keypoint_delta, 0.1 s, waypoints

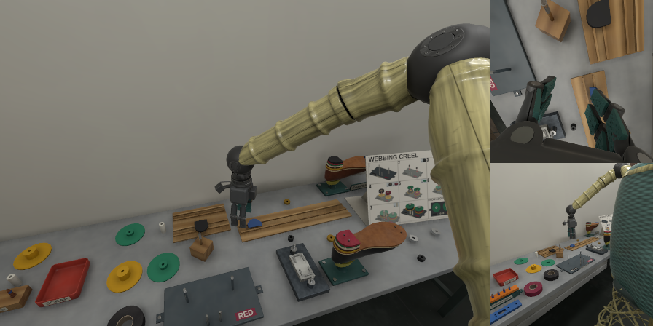R -11 589 567, 0 100 0, 27 0 96, 64. Base. Camera 736, 0 54 84, 100 0 0

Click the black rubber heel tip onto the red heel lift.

R409532535524499497474499503 B500500500
